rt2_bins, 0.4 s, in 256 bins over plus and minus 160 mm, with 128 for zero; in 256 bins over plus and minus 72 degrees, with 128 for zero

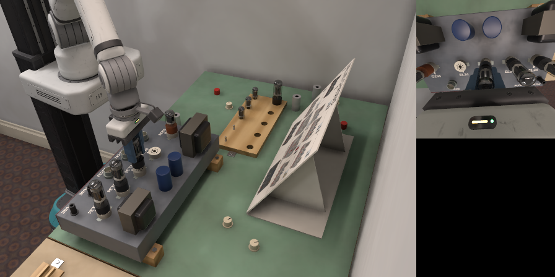R 533 -244 156, 0 0 -100, 16 -99 0, 27. Base. Camera 1132 -745 795, -47 63 -62, 83 56 -6

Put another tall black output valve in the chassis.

0 128 128 119 128 128 128 255 128 128 128
